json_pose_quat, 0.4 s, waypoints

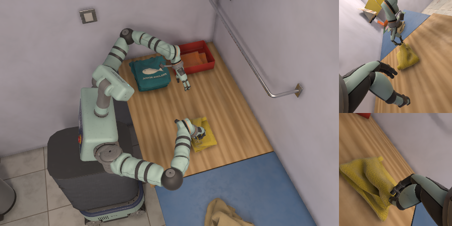R 566 -123 880, -5 -1 -100, 97 23 -5, 1, tips 12 34 103, 17 48 104, 3 47 104. L 555 175 971, 6 3 -100, -41 91 1, 59, tips 12 -3 105, 18 -75 105, 3 -75 105. Base. Camera 249 -884 2265, 12 56 -82, 98 -22 0
{"right": {"position": [0.566, -0.123, 0.880], "rotation": [0.015, -0.620, -0.785, 0.020], "gripper": 0.001, "thumb": [0.012, 0.034, 0.103], "index": [0.017, 0.048, 0.104], "middle": [0.003, 0.047, 0.104]}, "left": {"position": [0.555, 0.175, 0.971], "rotation": [0.034, -0.211, 0.977, 0.011], "gripper": 0.059, "thumb": [0.012, -0.003, 0.105], "index": [0.018, -0.075, 0.105], "middle": [0.003, -0.075, 0.105]}, "base": [0.000, 0.000, 0.000]}

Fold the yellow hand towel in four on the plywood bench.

{"right": {"position": [0.587, -0.117, 0.876], "rotation": [0.010, -0.629, -0.777, 0.015], "gripper": 0.000, "thumb": [0.014, 0.041, 0.100], "index": [0.017, 0.041, 0.102], "middle": [0.003, 0.046, 0.103]}, "left": {"gripper": 0.060, "index": [0.018, -0.074, 0.105]}}
